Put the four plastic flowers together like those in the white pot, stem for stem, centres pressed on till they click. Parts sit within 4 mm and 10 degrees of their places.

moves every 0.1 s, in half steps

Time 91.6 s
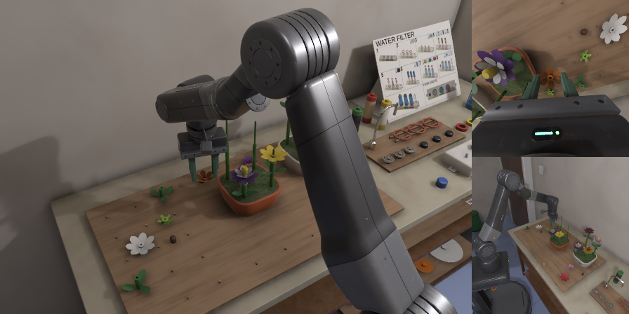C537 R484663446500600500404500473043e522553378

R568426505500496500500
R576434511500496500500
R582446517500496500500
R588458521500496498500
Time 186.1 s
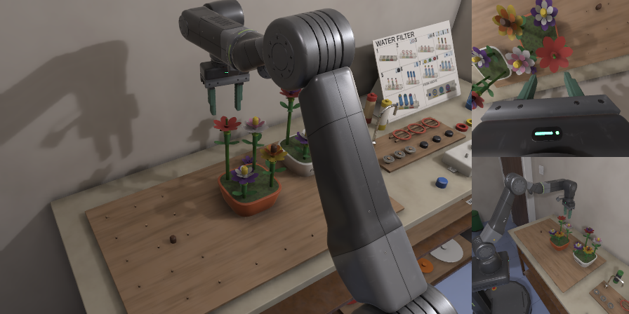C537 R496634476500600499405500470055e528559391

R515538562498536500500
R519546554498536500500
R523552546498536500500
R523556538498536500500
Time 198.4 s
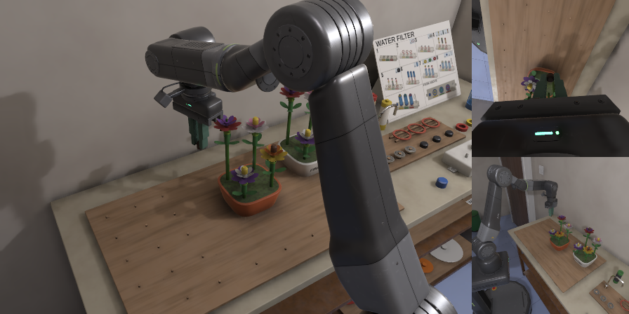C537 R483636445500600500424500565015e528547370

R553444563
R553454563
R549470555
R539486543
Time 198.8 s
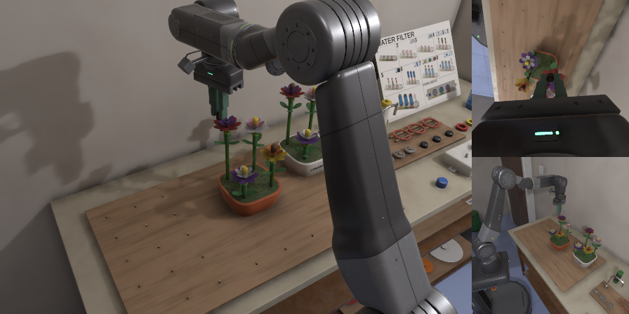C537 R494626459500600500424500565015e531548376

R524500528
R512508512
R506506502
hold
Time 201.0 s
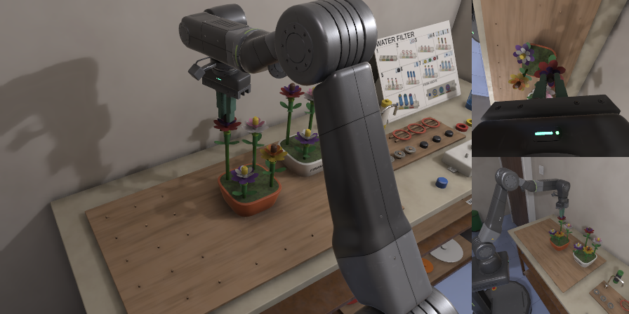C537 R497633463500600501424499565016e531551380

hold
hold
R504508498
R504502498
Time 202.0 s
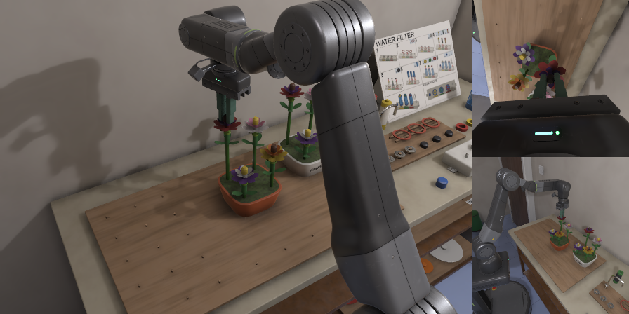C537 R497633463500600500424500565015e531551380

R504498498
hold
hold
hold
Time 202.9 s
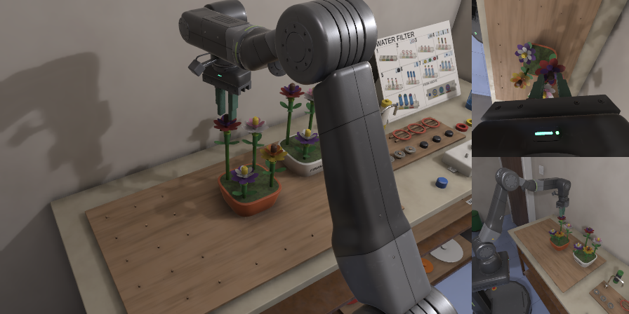C537 R497630463500600500424500565025e532550379

R514430474500500500540
R525428454500500500539
R533436435
R539450423
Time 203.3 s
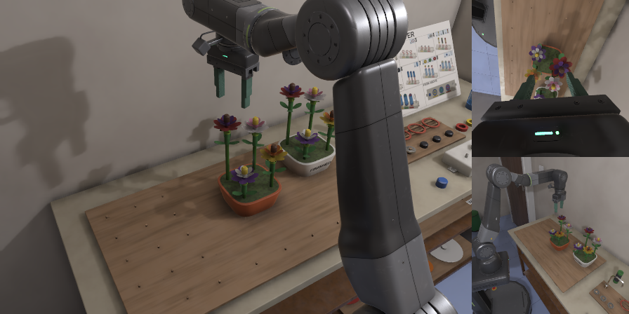C537 R502614453500600500424500565065e538543368

R541464419
R539474425
R533484435
R523492454
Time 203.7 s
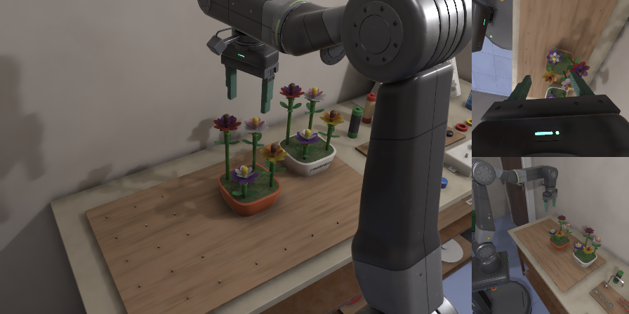C537 R510608437500600500424500565080e547536353

R514496472
R506498488
hold
hold
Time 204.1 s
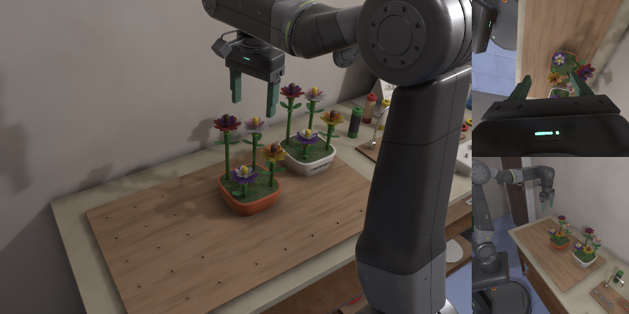C537 R511608434500600500424500565080e549536350

hold
hold
hold
hold
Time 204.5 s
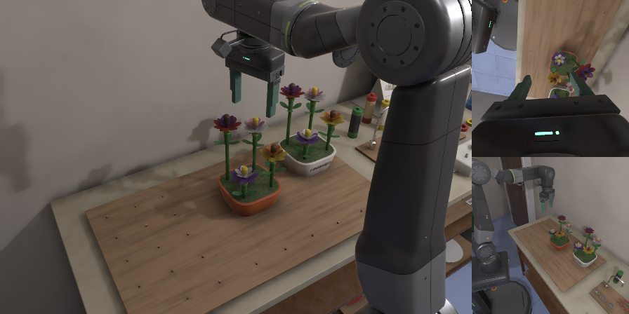C537 R511608434500600500424500565080e549536350

hold
hold
hold
hold
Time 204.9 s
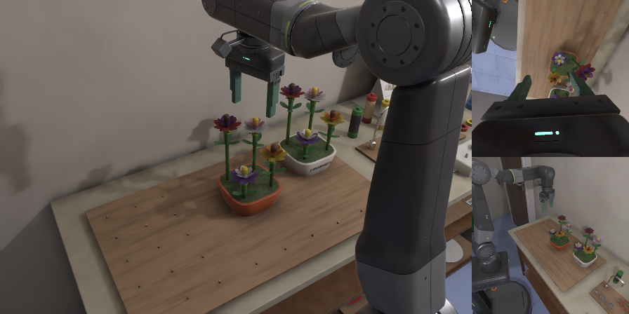C537 R511608434500600500424500565080e549536350

done
